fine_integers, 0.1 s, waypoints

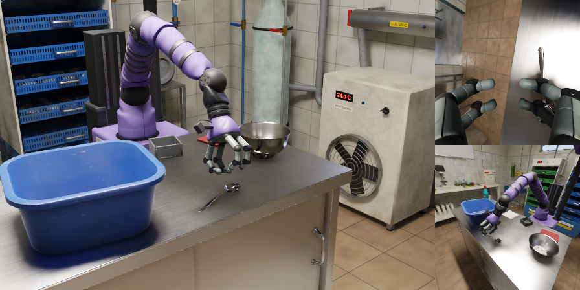R 753 -100 94, 52 -17 -84, -85 -17 -49, 34, tips 18 -25 131, 18 25 131, -18 25 131, -18 -25 131. Camera 1690 -853 619, -75 57 -35, 61 80 -1
75338,-9977,9405,-21124,18543,-7642,3401,1842,-2505,13091,1842,2496,13078,-1842,2497,13078,-1842,-2499,13078

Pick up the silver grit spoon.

77630,-12364,7092,-20481,19351,-6662,3356,1842,-2502,13048,1842,2420,13065,-1842,2420,13064,-1842,-2422,13065
